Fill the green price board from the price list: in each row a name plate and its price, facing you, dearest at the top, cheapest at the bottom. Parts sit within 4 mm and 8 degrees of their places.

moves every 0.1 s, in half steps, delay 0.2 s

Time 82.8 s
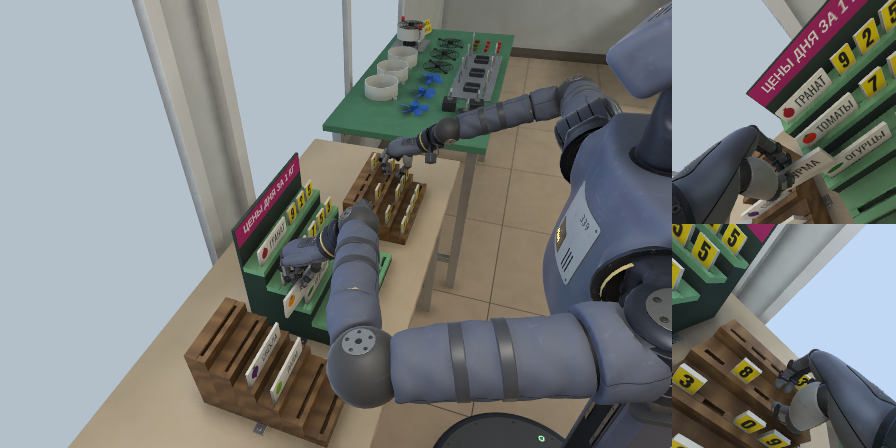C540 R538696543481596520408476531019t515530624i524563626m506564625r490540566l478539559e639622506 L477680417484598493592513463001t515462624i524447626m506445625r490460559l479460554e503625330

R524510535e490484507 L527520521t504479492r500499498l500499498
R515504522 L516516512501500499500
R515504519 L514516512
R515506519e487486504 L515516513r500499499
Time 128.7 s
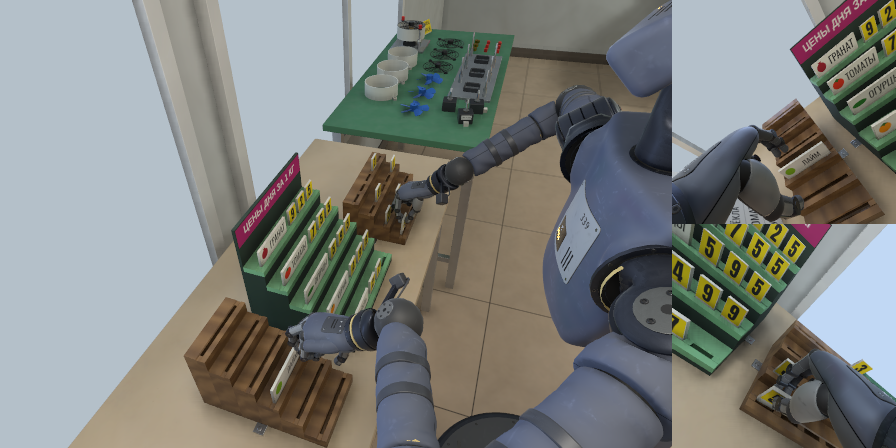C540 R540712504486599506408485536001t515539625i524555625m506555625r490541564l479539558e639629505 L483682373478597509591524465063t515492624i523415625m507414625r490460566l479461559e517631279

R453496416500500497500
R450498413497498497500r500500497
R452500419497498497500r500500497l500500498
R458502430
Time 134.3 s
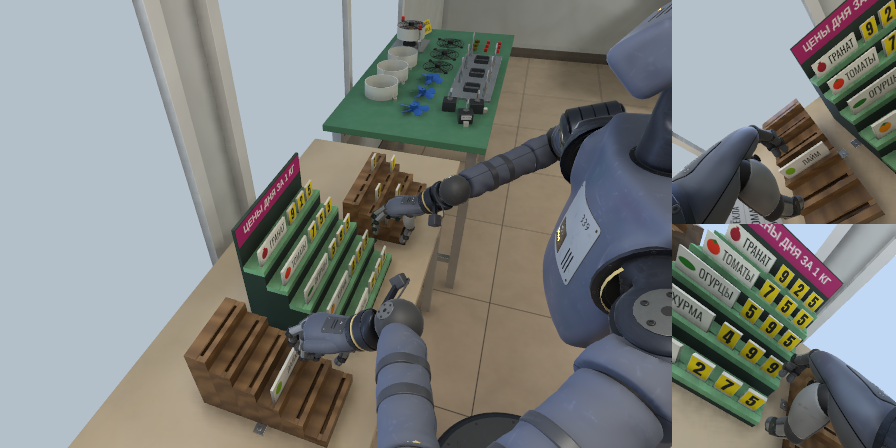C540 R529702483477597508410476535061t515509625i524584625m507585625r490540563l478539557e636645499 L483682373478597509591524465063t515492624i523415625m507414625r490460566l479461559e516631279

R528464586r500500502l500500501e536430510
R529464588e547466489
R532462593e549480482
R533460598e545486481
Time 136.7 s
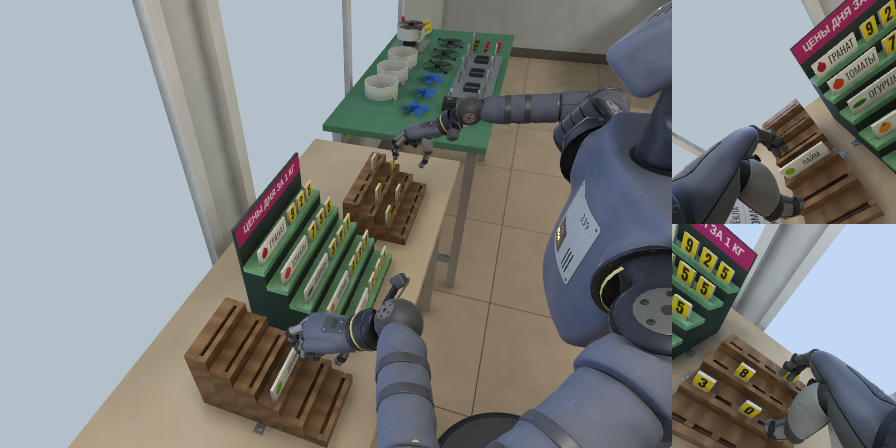C540 R546682534477597508410476535062t515508625i524585625m507585625r490540566l478539559e654628497 L483682373478597509591524465063t515492624i523415625m507414625r490460566l479461559e517631279

done
